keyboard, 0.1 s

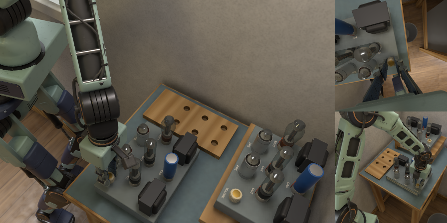R -88 744 383, 1 100 0, -47 0 -88, 24. Base. Camera 833, 7 78 63, 100 -8 0

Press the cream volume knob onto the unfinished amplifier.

> f3 x24
